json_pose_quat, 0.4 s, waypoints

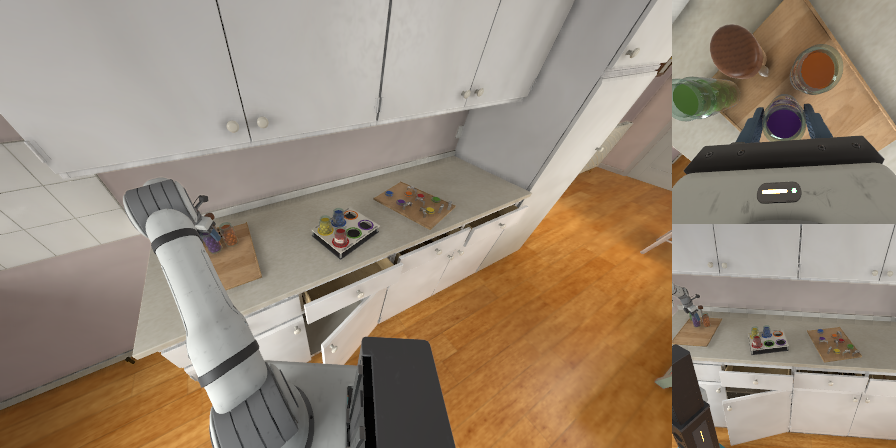R 485 -574 92, -5 -25 -97, -99 14 1, 56. Base. Head -87 41. Camera -71 65 742, 4 -75 -66, -100 -5 0
{"arm": {"position": [0.485, -0.574, 0.092], "rotation": [0.101, 0.651, -0.748, 0.080], "gripper": 0.056}, "base": [0.000, 0.000, 0.000], "head": [-1.517, 0.714]}

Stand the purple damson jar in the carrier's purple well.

{"arm": {"position": [0.448, -0.544, 0.147], "rotation": [0.098, 0.644, -0.754, 0.082], "gripper": 0.047}}
